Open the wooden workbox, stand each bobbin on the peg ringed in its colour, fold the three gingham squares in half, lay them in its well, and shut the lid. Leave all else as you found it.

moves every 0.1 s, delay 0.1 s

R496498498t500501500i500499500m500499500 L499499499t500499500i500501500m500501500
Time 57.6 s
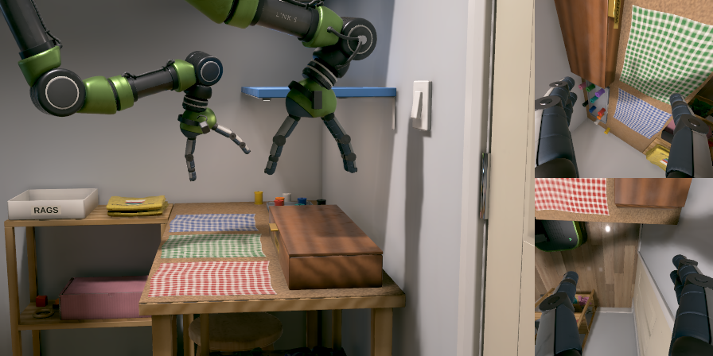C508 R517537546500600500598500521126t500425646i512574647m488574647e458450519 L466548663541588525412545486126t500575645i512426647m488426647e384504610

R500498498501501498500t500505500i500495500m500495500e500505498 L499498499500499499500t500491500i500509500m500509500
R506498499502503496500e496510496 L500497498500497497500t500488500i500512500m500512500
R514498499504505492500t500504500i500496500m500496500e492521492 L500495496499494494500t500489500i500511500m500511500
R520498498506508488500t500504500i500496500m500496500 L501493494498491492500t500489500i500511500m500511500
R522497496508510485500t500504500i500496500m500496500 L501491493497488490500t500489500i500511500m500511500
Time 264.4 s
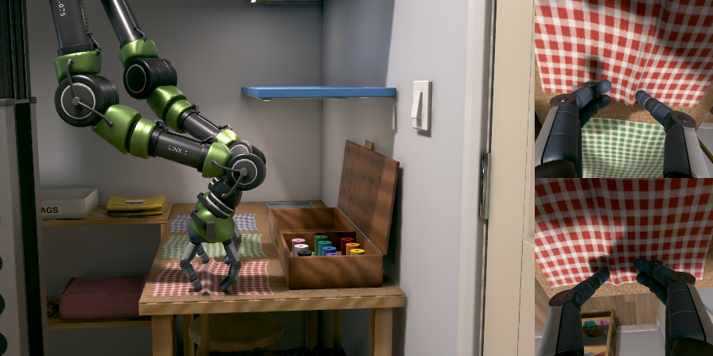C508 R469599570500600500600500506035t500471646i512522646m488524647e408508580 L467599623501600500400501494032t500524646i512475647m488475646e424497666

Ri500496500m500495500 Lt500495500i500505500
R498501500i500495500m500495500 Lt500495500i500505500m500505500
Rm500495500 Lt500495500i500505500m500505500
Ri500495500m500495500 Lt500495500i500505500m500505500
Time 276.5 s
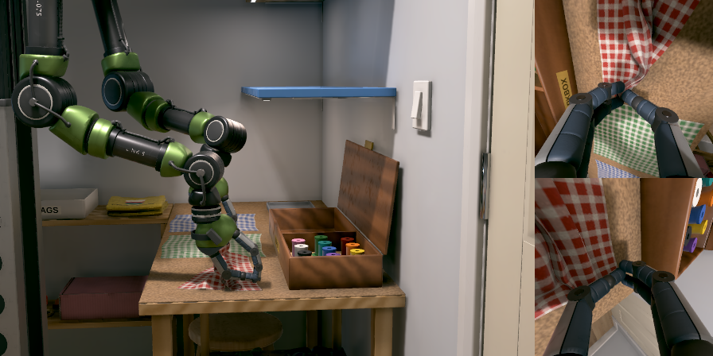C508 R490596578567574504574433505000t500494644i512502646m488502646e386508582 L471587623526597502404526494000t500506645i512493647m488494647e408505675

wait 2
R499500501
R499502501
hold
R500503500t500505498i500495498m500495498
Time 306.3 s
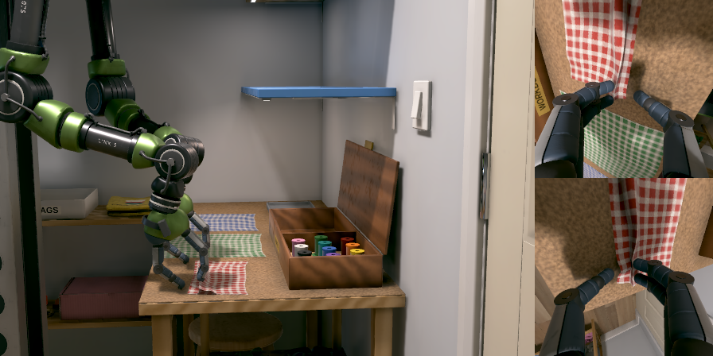C508 R457596574537593503593463508026t500478646i512521646m488521646e373506585 L453596622537593503407537492026t500522645i512479646m488479647e395508682

R488492499499500507500 L488492500500500506500
R491486499500500507500 L491486500499500507500
R495480500500500506500 L495480500499500507500
R500476501500500506500 L500476500499500507500
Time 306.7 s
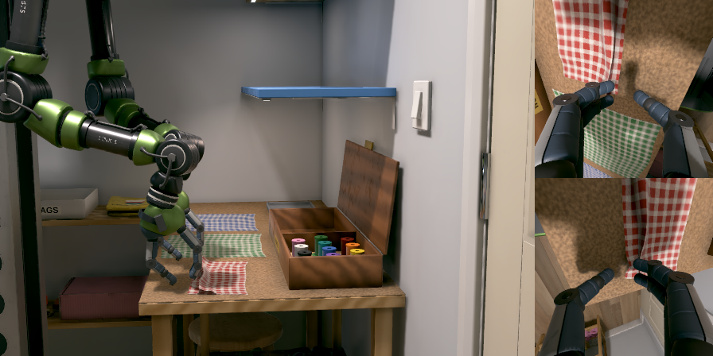C508 R453593573529596502595471508026t500478646i512521646m488521646e373506585 L450593622530595502405530492026t500522645i512479646m488479647e395508683

R503475501499500506500 L503475500499500506500
R504481501 L504481501
L502489501
hold
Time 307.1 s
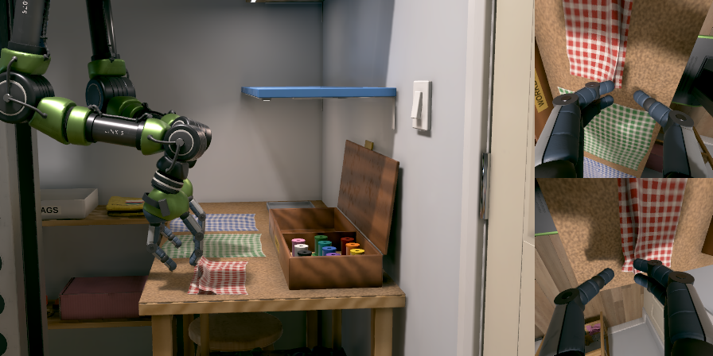C508 R454587574524597501597476508026t500478646i512521646m488521646e375506584 L451587622525597502403525491026t500522645i512479646m488479647e396508683

hold
hold
hold
R500499511500500501500t500492500i500508500m500508500 L501499510500500501500t500509500i500491501m500492500
R502499523500500502500t500484500i500516500m500516500 L503499522500501502500t500516500i500484501m500484500
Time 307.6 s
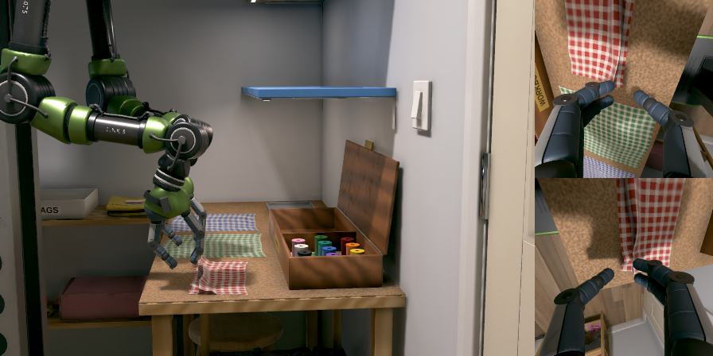C508 R454586574524597501597476508027t500477646i512521646m488521646e375506584 L451586622524597502403525492026t500522645i512479646m488478647e396508683

R505499540500500503500 L505500540500501503500
R507500553500501504500m500509500 L507500554500501504500
R508500563500501504500 L508500562500501504500
R508501567501501505500 L509501566500500504500m500499500
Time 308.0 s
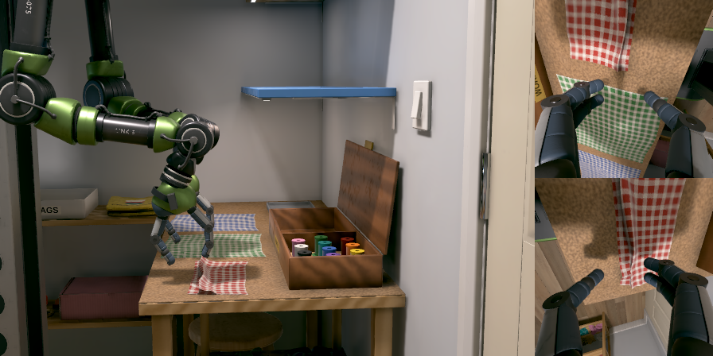C508 R456586585521598501597479508056t500462646i512536646m488536647e377507581 L452586633521598501403521492056t500537645i512464647m488464647e393508686

R508501568501500505500 L509501567501501504500
R508502568501500505500 L509502567501501505500
R508502567501500505500 L508502566501501505500
R508503567501501505500 L509503565500500505500
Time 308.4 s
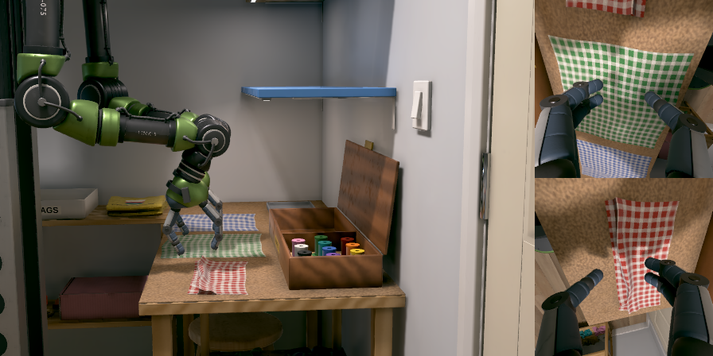C508 R459587608516599500599484507057t500462646i512537646m488536647e390509579 L456587656515599501401515494057t500538645i512463647m488463647e388509691

R508504566501501506500 L508505565500500505500
R508507566501500507500 L509508565500500506500
R508512566500500508500 L509514565501500508500
R508516563500500509500 L509518562501500509500
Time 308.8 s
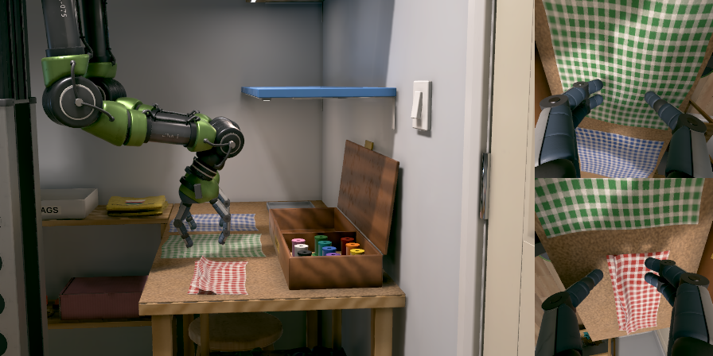C508 R461589626510600500599490507057t500462646i512537646m488536647e400509584 L458589674510599500401510493057t500538645i512463647m488463647e388509692

R507517555500500509500 L508519554501500508500
R505514543501500507500 L506516543501500507500
R503509527501500505500 L504510527
L501504514
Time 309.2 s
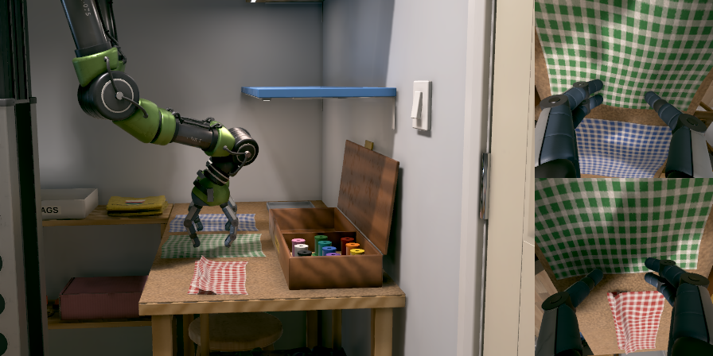C508 R464594644501600500600500507058t500462646i512537646m488536647e416505597 L461595691501600500400501493057t500538645i512463647m488463647e397508692

hold
hold
L499499500500500500500
L500500500
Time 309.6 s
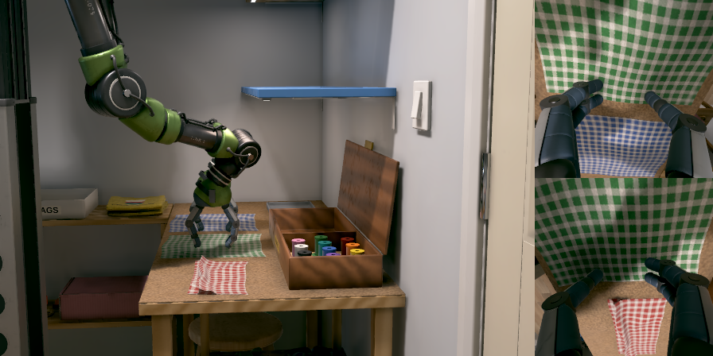C508 R463595645499600500600501506058t500462646i512537646m488536647e418505598 L460595693500600501400500494057t500538645i512463647m488463647e397508692

hold
hold
hold
L499499499
hold
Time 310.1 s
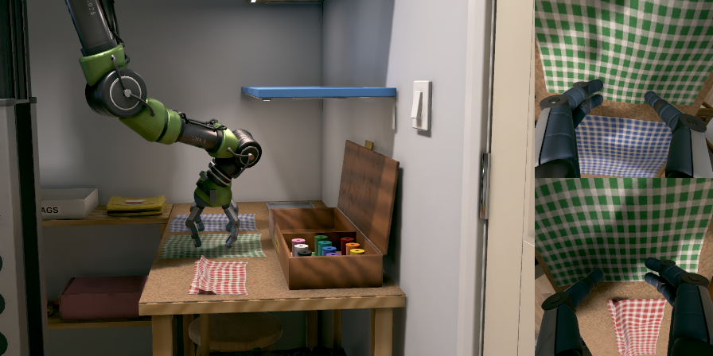C508 R464595645499600500600501506058t500462646i512537646m488536647e418505598 L461595693500600500400500494057t500538645i512463647m488463647e398508692

R499500499
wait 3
R497504498 L499502499
R495508497 L499505499
R494510497 L499507499
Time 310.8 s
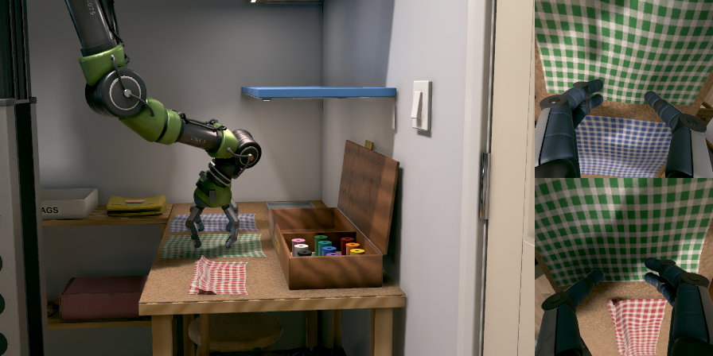C508 R463595645499600500600501506058t500462646i512537646m488536647e418505598 L461595693500600500400500494057t500538645i512463647m488463647e398508692

R496509498 L499507499
L499505499
hold
hold
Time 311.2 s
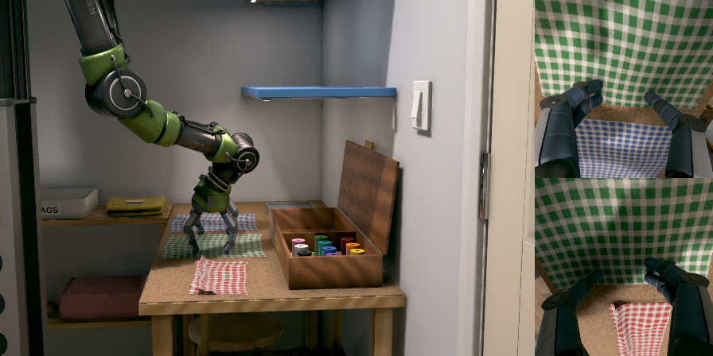C508 R462598644499600500600501507058t500462646i512537646m488536647e418505599 L461598693500600500400500494057t500538645i512463647m488463647e399508692

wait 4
L499499499
hold
hold
R499500500 L499500499
R499501500 L499501499
R499502500
R499502499 L499502499
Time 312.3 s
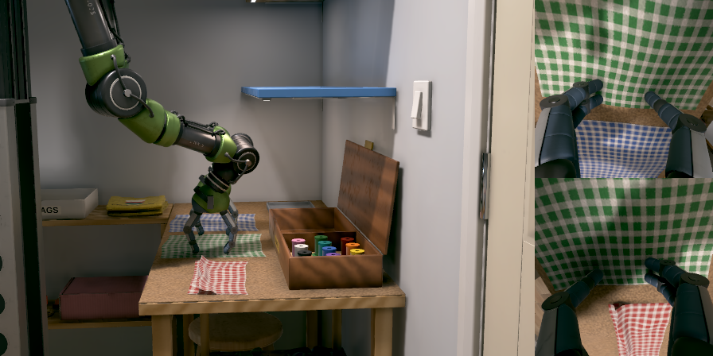C508 R462598644499600500600501506058t500462646i512537646m488536647e418505599 L461598692500600500400500494057t500538645i512463647m488463647e399508692

R499502499 L499502500
R499502499 L499502500
L499502500
R499502499m500501500 L499502500
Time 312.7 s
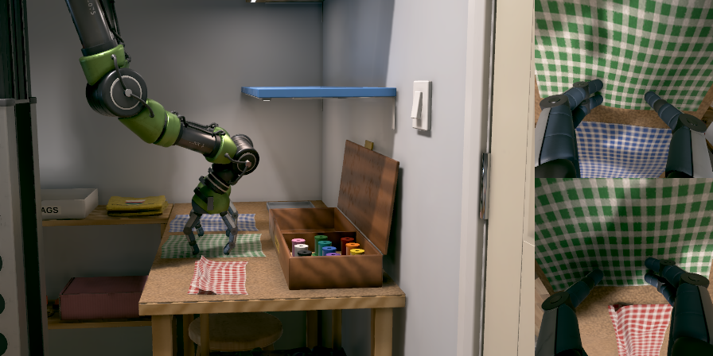C508 R462599644500600500600500506057t500462646i512537646m488536646e418504599 L461599692500600500400500494057t500538645i512463647m488463647e399508692

hold
L499502500
Li500499500
hold
Rm500502501 Lm500499500
Ri500501501 Li500499500
hold
Rt500505500i500495501m500496501 Lt500495500i500505500m500505500
Ri500495500m500495500
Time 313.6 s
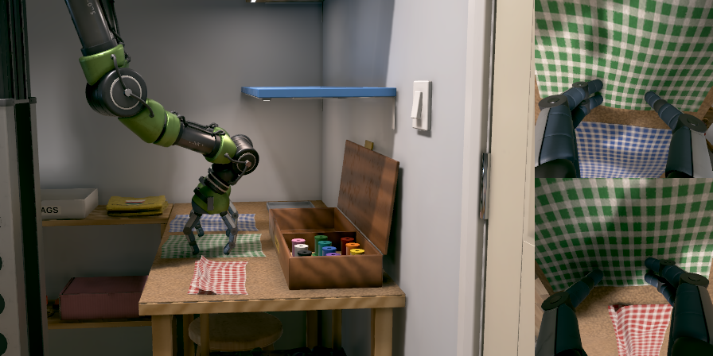C508 R462599644500600501600500506058t500462646i512537647m488536646e418504599 L461599692500600500400500494057t500538645i512463646m488463646e399508692

Rt500505500i500495500
R498501499t500505500i500495500m500495500 Lt500495500i500505500m500505500
Rt500505500i500495500m500495500 Lt500495500i500505500m500505500
Rt500505500i500495500m500495500 Lt500495500i500505500m500505500
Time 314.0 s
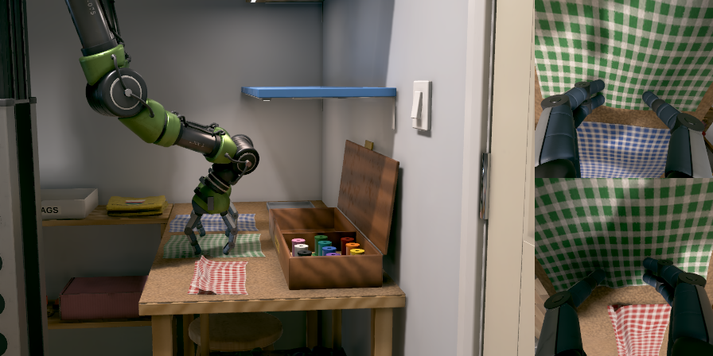C508 R463599644500600501600500506049t500467646i512533647m488533647e418504599 L461599692500600500400500494050t500534646i512467647m488467647e399508692

R498502499t500506500i500495500m500495500 L498501499t500495500i500505500m500505500
Rt500506500i500494500m500495500 Lt500495500i500505500m500505500
Rt500506500m500495500 Lt500495500i500505500m500505500
Rt500506500i500494500m500495500 L499502500t500495500i500505500m500505500
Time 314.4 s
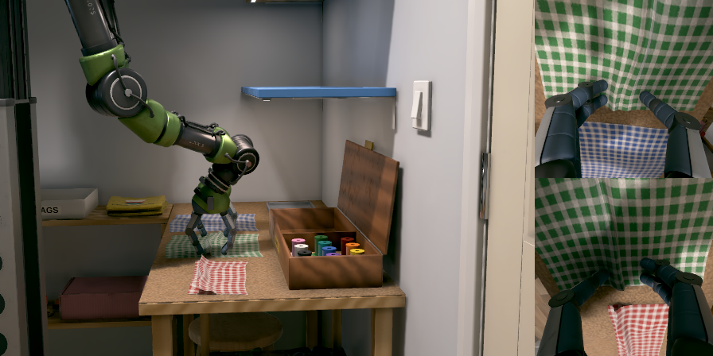C508 R463599644500600501600500506041t500472646i512530647m488529647e418504599 L461599692500600500400500494042t500530646i512470647m488470647e399508692

R499501499t500506500i500494500m500495500 Lt500495500i500505500m500505500
Rt500506500i500494500m500495500 Lt500495500i500505500m500505500
Rt500506500i500494500m500495500 L499501500t500495500i500505500m500505500
R499502499t500506500i500494500m500495500 Lt500494500i500505500m500505500
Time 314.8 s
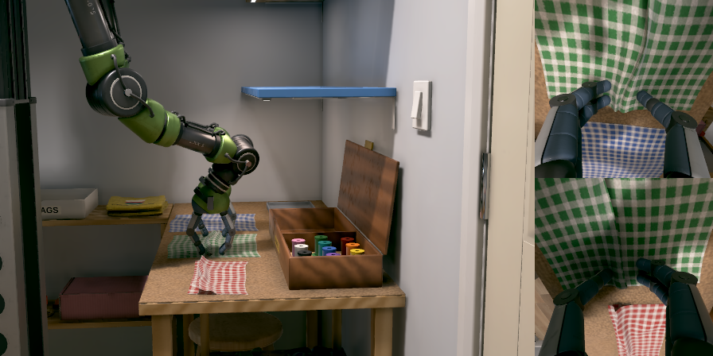C508 R462599644500600501600500506029t500478646i512524647m488524647e418504599 L461599692500600500400500494033t500526646i512476647m488475647e399508692

Rt500506500i500494500m500495500 Lt500494500i500505500m500505500
Rt500507500i500494500m500495500 Lt500494500i500505500m500505500
Rt500507499i500494499m500495500 L499502500t500494500i500505500m500505500
R500501500t500501499i500494499m500495500 Lt500494500i500505500m500505500
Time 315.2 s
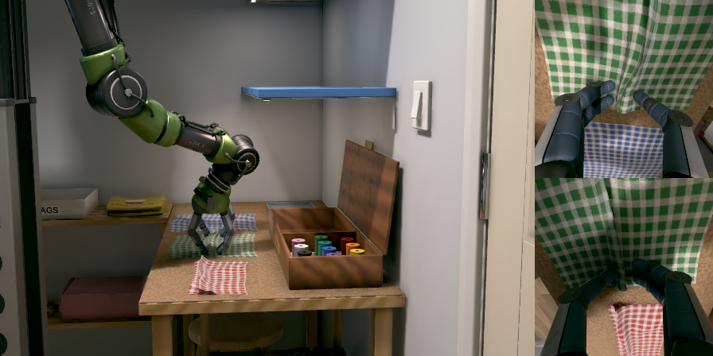C508 R462599644499600500600501506020t500482646i512519647m488519647e418504599 L460599692500600500400500494024t500521646i512480647m488480647e399508692

R500501500i500494500m500495500 Lt500499500i500505500m500505500
Ri500495500m500495500 Li500506500m500505500
Ri500495500m500495500 L500501500i500506500m500505500
R498502499i500495500m500494500 Li500506500m500505500
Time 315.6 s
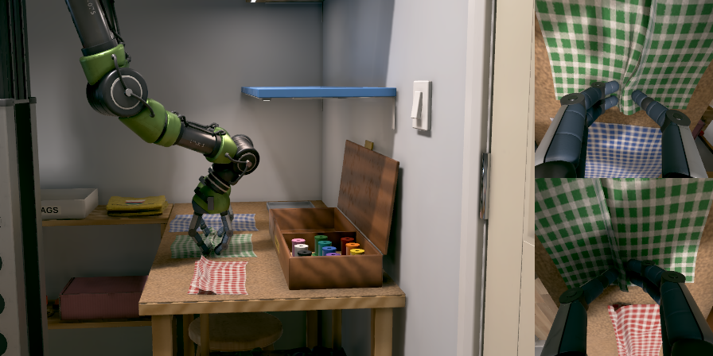C508 R463599644500600500600500506013t500484645i512512647m488515647e419504599 L460599692499600500400499494017t500520646i512486647m488486647e399508692

Ri500495500 Li500506500m500506500
Ri500495500m500494500 Li500506500m500506500
Ri500494500m500494500 L499502499i500506500m500506500
Ri500494500m500494500 Li500506499m500506499
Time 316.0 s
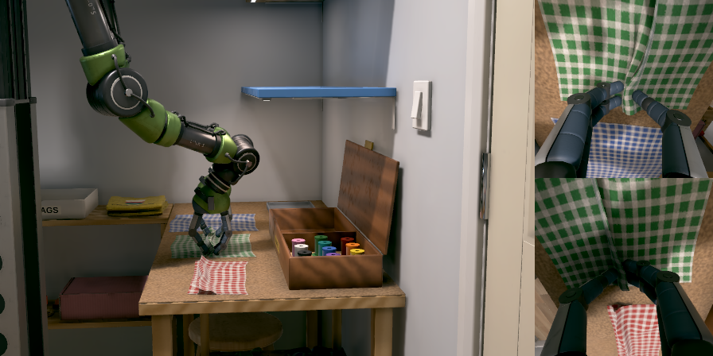C508 R463599644500600500600500506007t500483645i512506647m488510647e419504599 L461599692500600500400500493010t500520646i512493647m488493647e399508692

Ri500494500m500494500 Li500507499m500506499
Rm500494499 L499501500t500494498i500504498m500504498
Ri500499499m500496499 Lt500484494i500510495m500510495
Rt500510496i500492496m500493496 L500501500t500475488i500516491m500515491
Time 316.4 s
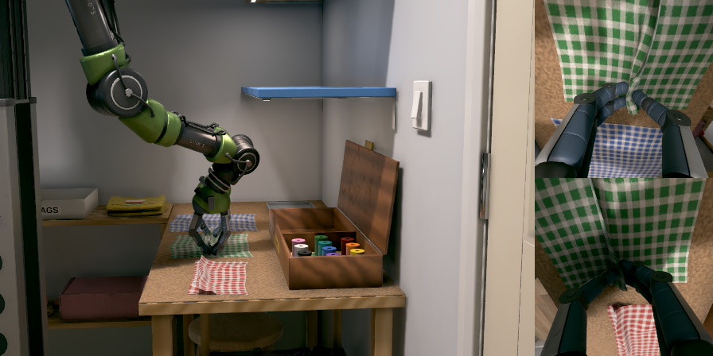C508 R463599644500600500600500507002t500483645i512501647m488504647e419504599 L460599692500600500400500494004t500519646i512498646m488498646e399508692

R498501499t500519491i500485492m500487493 Lt500477488i500517491m500516491
R498501499t500525487i500480489m500482490 L499501499i500516491
Ri500482489
R499501499t500521489
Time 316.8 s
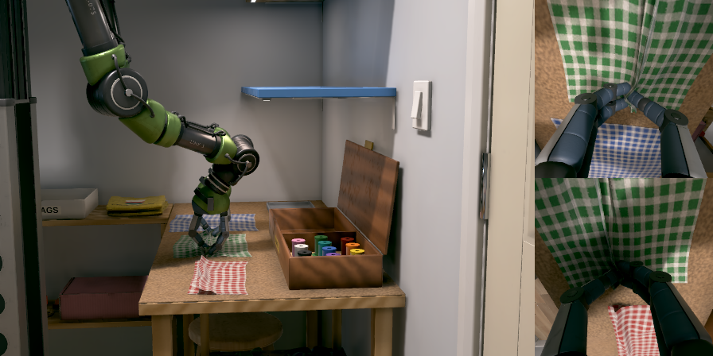C508 R462599644499600500600501506000t500488643i512499646m488499644e418504599 L461599692500600500400500493000t500513643i512500645m488501644e399508692

L499502500
Rm500486492
R499502499
hold
hold
hold
R499501499
hold
hold
R499502499
hold
L499501500
hold
R499501499
hold
L499502499
R499502499
hold
L499501500
hold
R499501499
L499502500
hold
hold
R499502500
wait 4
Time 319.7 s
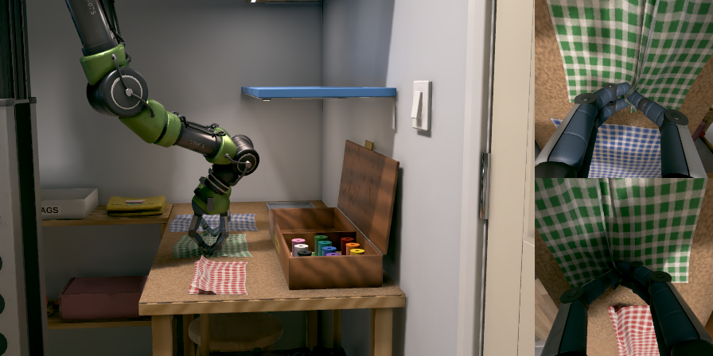C508 R462599644499600501600501506000t500488643i512498645m488499644e419504599 L461599692500600500400500493000t500513643i512500645m488501644e399508692

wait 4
R499497500500500498500 L499497499500500499500
R500492500500500496500 L499492499500500497500
R501484501500500493500 L500484498500500494500
R502477501500500490500 L501477498501500491500
R503473501500500487500 L502474498501500488500
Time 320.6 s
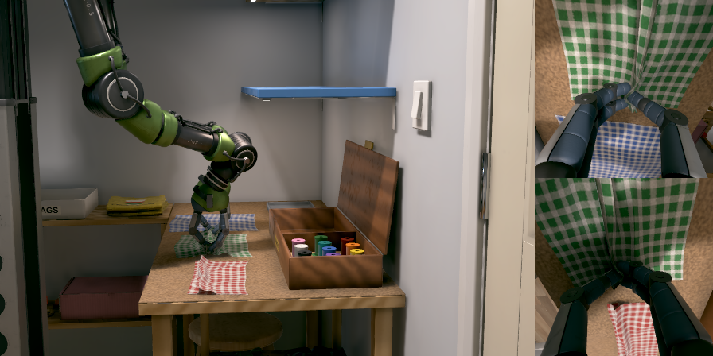C508 R463597645503600500600496506000t500488643i512498645m488499644e416505598 L461596692503600500400503493000t500513643i512501645m488501644e397508692

R505472500500499485500 L503473499501500485500
R508473501501499483500 L506473500501500483500
R511474501501499481500 L508473500501499481500
R514474501502499481500 L511474500502499480500
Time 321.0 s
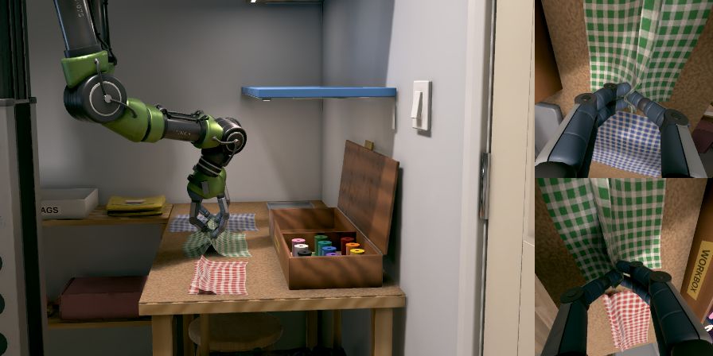C508 R466587645522598501597478507000t500488643i512498645m488499644e407508591 L463587692521598502403521493000t500513643i512501645m488501644e385509692

R515475501502499480500 L513475501502499480500
R517476501502499480500 L514476501502499480500
R517479501501499480500 L515478501501499480500
R519481501501499480500 L516481501501499480500
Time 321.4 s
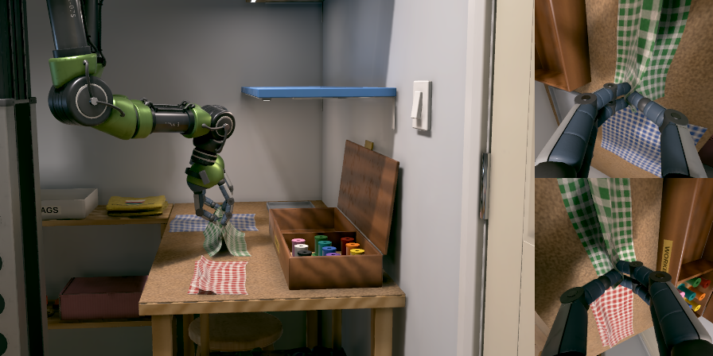C508 R471580646541591503591458508000t500488643i512498645m488499644e401508587 L468580692541591504409541493000t500513643i512501645m488501644e376508692

R520482501501500480500 L518483501501500480500
R522484501502500480500i500483490 L521485501502500480500
R522486502502500480500 L521486501502500480500
R520489502502500482500 L520488501502500483500
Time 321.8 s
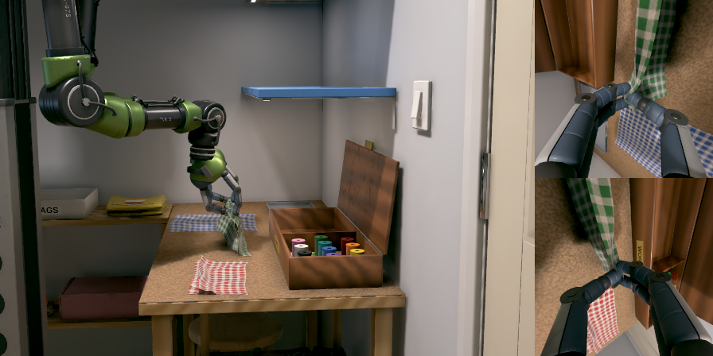C508 R479575646559580505580440507000t500488643i512498645m488499644e399509585 L475575693559580505420559493000t500513643i512501645m488501644e370507692

R516492501501500486500 L515491501501500486500
R510495500500500491500 L510495501
R506496500500500495500 L505497500500500495500
R502498500
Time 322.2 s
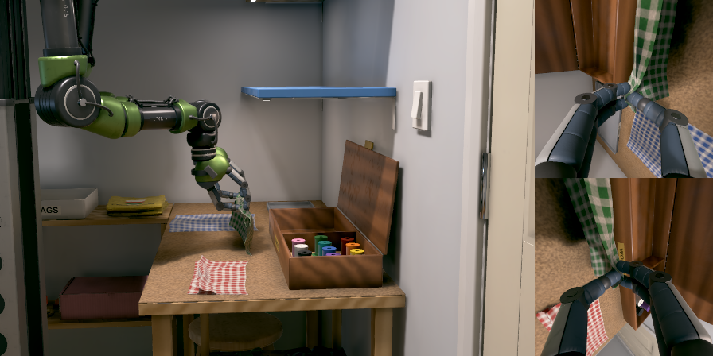C508 R483572647569572505572431506000t500488643i512498645m488499644e398509584 L479572693568573506427568494000t500513643i512501645m488501644e368507692

hold
hold
hold
hold
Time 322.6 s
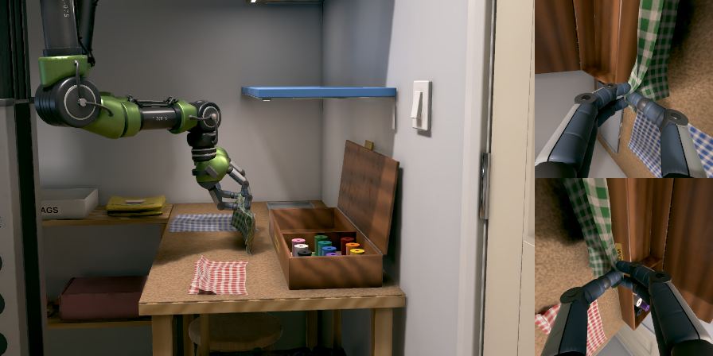C508 R483572647569572505572431506000t500488643i512498645m488499644e398509584 L479572693569572506428569494000t500513643i512501645m488501644e368507692

hold
hold
hold
hold
R497503499 L497503500
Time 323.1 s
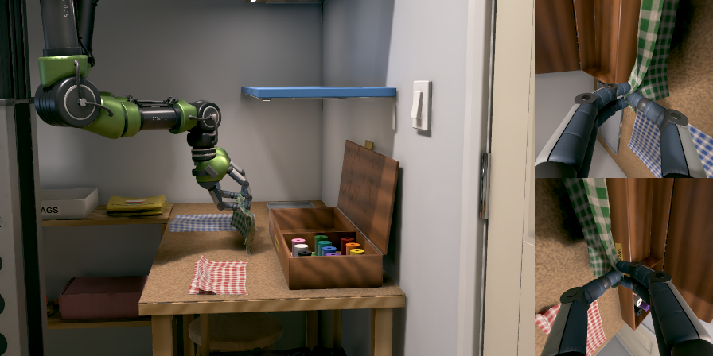C508 R483572647569572505572431506000t500488643i512498645m488499644e398509584 L479572693569572506428569494000t500513643i512501645m488501644e368507692

R494507499 L494507500
R490512498 L489512500500500499500
R485514498 L485514499
R481512497501499500500 L480513499
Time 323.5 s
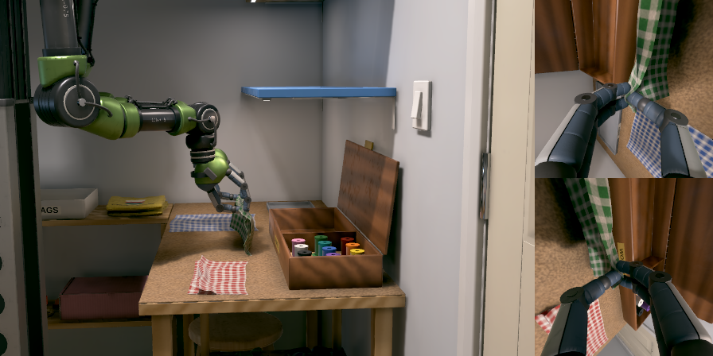C508 R482575646569572505572431506000t500488643i512498645m488499644e397509583 L478575693569572506428569494000t500513643i512501645m488501644e366507692

R478510497500499501500 L477510498500500501500
R476508496500500502500 L476507498500500502500
R475507497500500504500 L475507498500500504500
R475508497500500505500 L476508498500500505500
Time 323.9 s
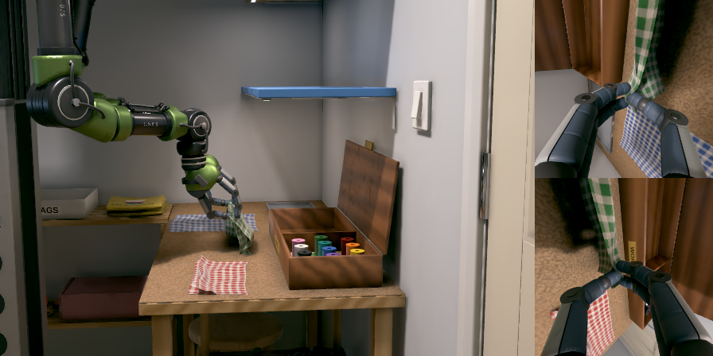C508 R476578646569572506572431507000t500488643i512498645m488499644e395509580 L472578693569572506428569494000t500513643i512501645m488501644e363506692

R476510497500500507500 L476510498500500507500
R477512498500500508500 L477511498499500508500
R479513498499500509500 L479513498499500508500
R480515498499500509500 L480515499499500509500
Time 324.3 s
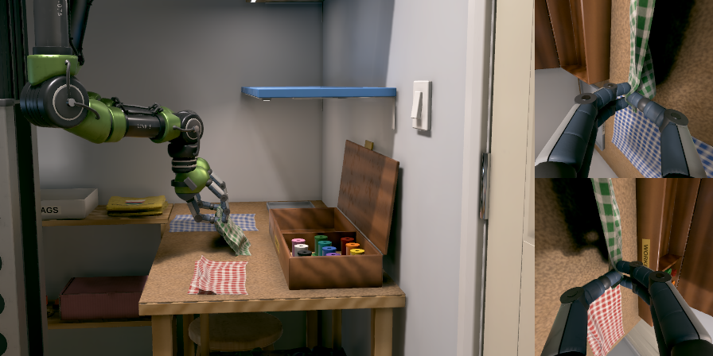C508 R469581645564577506576436507000t500488643i512498645m488499644e393509578 L465581692564577506424564494000t500513643i512501645m488501644e359505693

R481516498499500509500 L481516499499500509500
R482517498499500509500 L482517499499500509500
R482518498499500509500 L482518498500500509500
R483519498500500508500 L483519498500500508500
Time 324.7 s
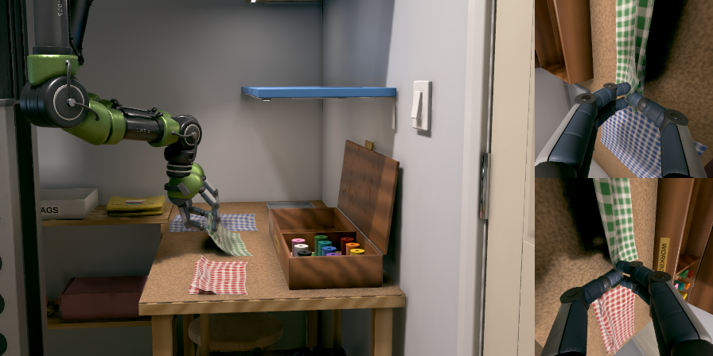C508 R463586644556582505582443507000t500488643i512498645m488499644e393509578 L459586692557582505418557493000t500513643i512501645m488501644e359505692

R484519499500500508500 L484519498500500508500
R483519499500500508500 L484519499499500508500
R484518499499500508500 L484517499499500508500
R485515498499500507500 L485515499499500507500
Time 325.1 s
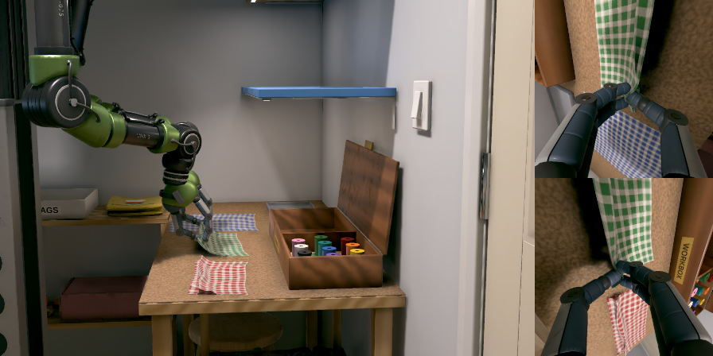C508 R458592644549587504587451507000t500488643i512498645m488499644e394509579 L454592692549587504413549493000t500513643i512501645m488501644e361505693

R487511498500500506500 L487511499500500506500
R491507499500500504500 L491507499500500504500
hold
hold
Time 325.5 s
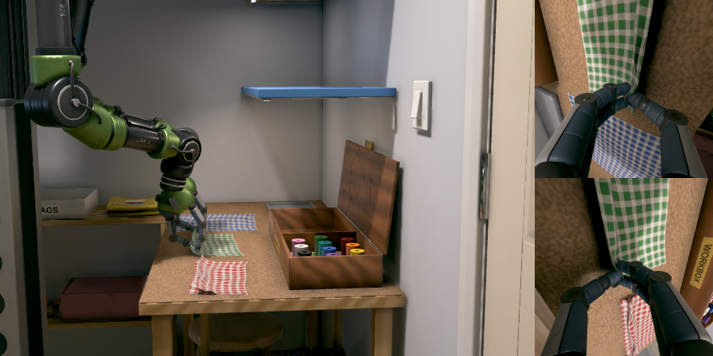C508 R454596644543590504590457508000t500488643i512498645m488499644e394509580 L450596691543590504410543492000t500513643i512501645m488501644e362505693

hold
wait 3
R498499499500500501500 L497500499500500501500i500515491
R496499499500500502500t500514494i500492495m500494496 L495500499500500502500t500486494i500507495m500506496
R494499499500500504500t500501500i500509500m500510501 L494500499499500504500t500499499i500491500m500491500
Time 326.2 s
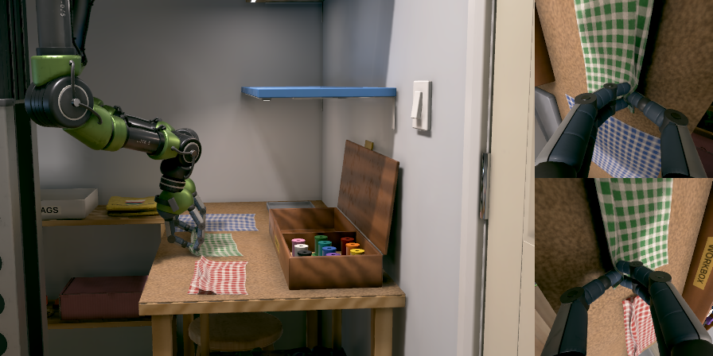C508 R453596644542591504590458508000t500488643i512498645m488499644e394509580 L449596691542591504410542492000t500513643i512501645m488501644e362505693

R492500499500500505500t500491502i500519501m500515501 L493500499499500505500t500508502i500480502m500480502
R492500499499500506500t500488503i500522501m500521502 L493500499499500506500t500511503i500479503m500479503
R492500499499500506500m500516502 L492500499500500506500i500485502
R492500499499500507500i500508501m500509501 L491500499500500507500t500504501m500493501
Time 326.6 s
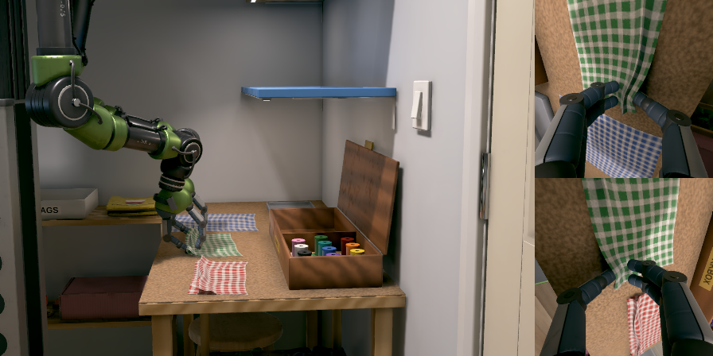C508 R451596643537593503592463508019t500480645i512516646m488516646e395509580 L447597691537593503408537492020t500520645i512482647m488482646e362506692

R491500499500500507500t500499500 L491500499500500507500i500498500m500498500
R491500499500500507500 L490500499499500507500
R489500499500500506500 L490500499499500507500
R489499499499500506500 L489499499499500506500
